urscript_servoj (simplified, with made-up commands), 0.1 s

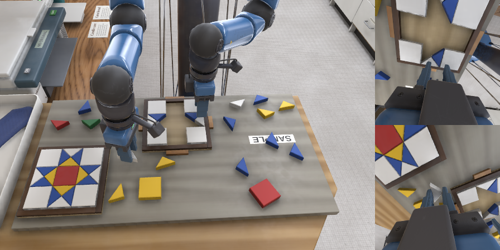R joints -3 21 87 0 -107 105, 557 -189 72, 0 0 -100, -98 21 0, 25. L joints -34 7 105 0 -112 -50, 401 -4 68, 0 0 -100, -100 -9 0, 33. Torso joints 759. Base. Camera 957 -54 669, -63 2 -77, 0 100 2
right: servoj([-0.0576, 0.3597, 1.5124, -0.0001, -1.8684, 1.8370])
right: rq_move(186)
left: servoj([-0.6005, 0.1230, 1.8296, -0.0013, -1.9577, -0.8766])
left: rq_move(167)
set_torso([0.759])
set_base([0.000, 0.000, 0.0000])

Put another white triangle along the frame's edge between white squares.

right: servoj([-0.1531, 0.3087, 1.6018, 0.0005, -1.9074, 1.8424])
right: rq_move(196)
left: servoj([-0.5263, 0.0210, 1.9563, -0.0015, -1.9838, -0.8743])
left: rq_move(160)
